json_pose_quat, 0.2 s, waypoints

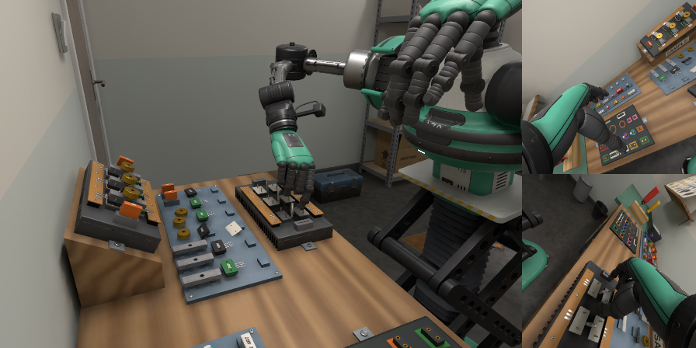R 423 -63 74, 10 1 -99, 0 100 1, 32, tips 15 13 124, 15 78 125, 6 44 72, -10 41 61, -22 40 56. L 430 242 320, 0 0 -100, -100 0 0, 96, tips 15 12 123, 21 -106 124, 4 -106 125, -13 -107 122, -28 -104 102. Base. Camera 736 500 387, -36 -85 -38, -92 39 0
{"right": {"position": [0.423, -0.063, 0.074], "rotation": [0.052, 0.003, 0.999, 0.007], "gripper": 0.032, "thumb": [0.015, 0.013, 0.124], "index": [0.015, 0.078, 0.125], "middle": [0.006, 0.044, 0.072], "ring": [-0.010, 0.041, 0.061], "little": [-0.022, 0.040, 0.056]}, "left": {"position": [0.430, 0.242, 0.320], "rotation": [0.000, 0.707, -0.707, 0.000], "gripper": 0.096, "thumb": [0.015, 0.012, 0.123], "index": [0.021, -0.106, 0.124], "middle": [0.004, -0.106, 0.125], "ring": [-0.013, -0.107, 0.122], "little": [-0.028, -0.104, 0.102]}, "base": [0.000, 0.000, 0.000]}

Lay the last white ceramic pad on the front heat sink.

{"right": {"position": [0.472, -0.071, 0.083], "rotation": [-0.028, -0.015, 0.999, 0.002], "gripper": 0.031, "thumb": [0.015, 0.015, 0.124], "middle": [0.006, 0.044, 0.073], "ring": [-0.010, 0.041, 0.063], "little": [-0.022, 0.040, 0.058]}, "left": {"position": [0.432, 0.242, 0.319]}}
